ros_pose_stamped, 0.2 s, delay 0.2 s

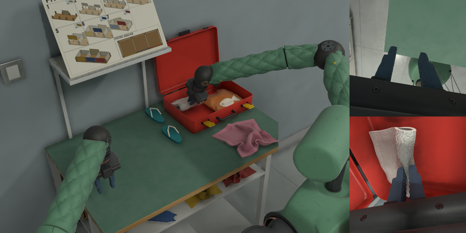R 952 -161 877, 48 1 -88, -88 0 -48, 7. L 616 434 941, -1 0 -100, 1 -100 0, 36. Camera -408 791 1978, 69 -43 -58, -55 -83 -3
right_pose: {position: {x: 0.9525, y: -0.1607, z: 0.8766}, orientation: {x: -0.688, y: 0.683, z: -0.171, w: 0.177}}
right_gripper: {position: 0.0069}
left_pose: {position: {x: 0.6159, y: 0.4340, z: 0.9408}, orientation: {x: 1.000, y: 0.003, z: -0.003, w: 0.002}}
left_gripper: {position: 0.0365}

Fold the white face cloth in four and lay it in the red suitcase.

right_pose: {position: {x: 0.9194, y: -0.1606, z: 0.8488}, orientation: {x: -0.685, y: 0.676, z: -0.188, w: 0.195}}
right_gripper: {position: 0.0044}
left_pose: {position: {x: 0.6156, y: 0.4337, z: 0.9414}, orientation: {x: 1.000, y: 0.003, z: -0.003, w: 0.002}}
